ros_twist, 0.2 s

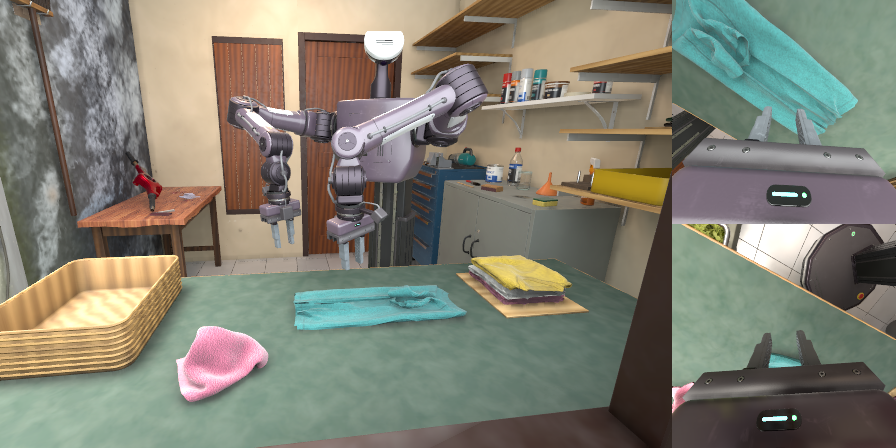R 446 -122 129, -6 6 -100, -94 34 8, 35. L 503 139 140, -15 -2 -99, 93 -35 -14, 35. Base. Camera 1202 509 453, -83 -49 -27, -51 86 0

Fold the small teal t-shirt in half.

right_twist: {linear: {x: 0.030, y: 0.056, z: -0.010}, angular: {x: 0.07, y: -0.24, z: -0.43}}
right_gripper: {position: 0.038}
left_twist: {linear: {x: 0.068, y: -0.026, z: -0.010}, angular: {x: -0.11, y: -0.13, z: -0.44}}
left_gripper: {position: 0.038}
cmd_vel: {linear: {x: 0.000, y: 0.000}, angular: {z: 0.00}}
